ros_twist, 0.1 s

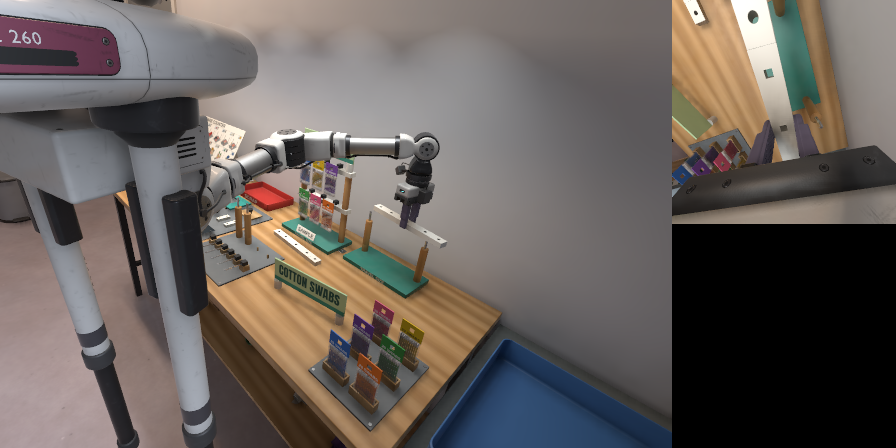R 747 -321 1000, -1 0 -100, 91 -42 -1, 27. Base. Camera -124 -495 1404, 81 37 -45, 46 -88 10

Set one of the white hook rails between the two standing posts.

twist: {linear: {x: 0.012, y: 0.055, z: -0.007}, angular: {x: -0.01, y: -0.01, z: 0.32}}
gripper: {position: 0.000}
cmd_vel: {linear: {x: 0.000, y: 0.000}, angular: {z: 0.00}}
